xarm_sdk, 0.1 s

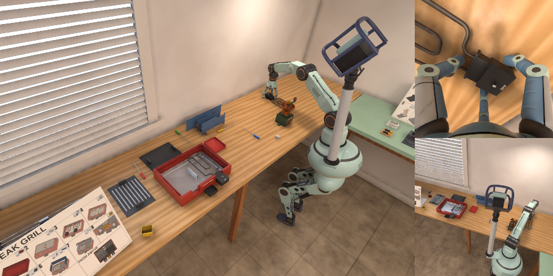R 534 -296 19, -10 2 -99, 96 -26 -10, 80, tips 0 -48 146, 42 24 147, -41 24 147. Base. Camera -130 1561 1103, 44 -63 -64, -80 -60 4
arm.set_servo_cartesian([533.7, -295.6, 19.2, -174.2, 0.5, 74.7])
arm.set_gripper_position(477)
arm.move_thumb(0.0, -48.0, 146.5)
arm.move_index(41.6, 24.3, 146.6)
arm.move_middle(-41.2, 23.8, 146.5)
base.move(0.0, 0.0, 0.0)

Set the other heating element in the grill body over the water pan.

arm.set_servo_cartesian([533.6, -295.5, 19.6, -174.2, 0.5, 74.7])
arm.set_gripper_position(429)
arm.move_thumb(0.0, -42.0, 146.5)
arm.move_index(36.6, 21.3, 146.6)
arm.move_middle(-36.2, 20.8, 146.5)
base.move(0.0, 0.2, 0.0)
